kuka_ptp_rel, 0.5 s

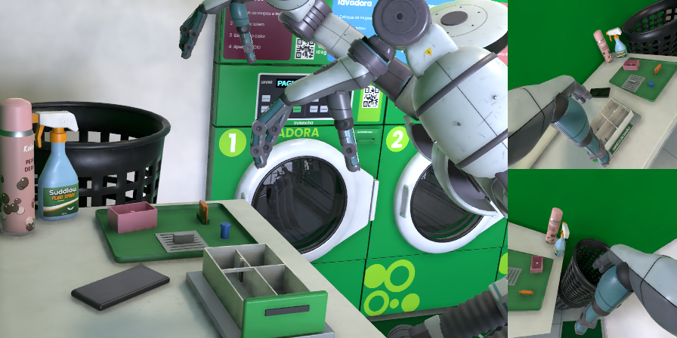R joints 154 23 -77 98 83 -100 73, 691 60 337, 0 0 -100, 100 0 0, 119, tips 21 -14 152, 30 130 154, 6 130 155. L joints -7 83 89 115 93 -98 18, 502 566 254, 0 0 -100, -100 0 0, 119, tips 21 14 152, 30 -130 154, 6 -130 154. Torso joints 280. Camera 562 1647 550, 2 -96 -28, -100 -4 7

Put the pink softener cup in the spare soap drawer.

L: GRIP(87.7)
L: SET_index({index_x -8.2, index_y 0.0, index_z -1.1})
L: SET_middle({middle_x 2.0, middle_y 72.7, middle_z -46.1})
